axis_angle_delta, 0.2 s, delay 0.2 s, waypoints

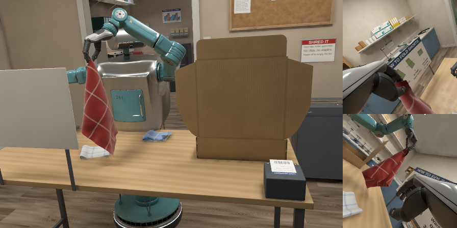R 515 -226 213, 29 51 -81, 41 70 59, 35, tips 15 22 124, 21 72 126, 4 71 125. L 539 39 453, 14 -22 -96, -92 34 -21, 0, tips 16 -43 122, 21 -57 124, 4 -57 124. Base. Camera 1625 685 536, -93 -27 -27, -26 96 -7

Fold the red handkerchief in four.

right position: 0.3 1.1 -0.3; rotation: 0.46 0.88 -0.10 9.3; thumb: 0.0 0.1 0.0; index: 0.0 -0.2 0.0; middle: 0.0 0.0 0.0
left position: -0.3 -0.3 0.0; rotation: 0.12 -0.08 -0.99 9.4; gripper: 0.0; thumb: 0.0 -0.3 -0.1; index: 0.0 0.3 -0.1; middle: 0.0 0.0 0.0
base: 0.0 0.0 0.0
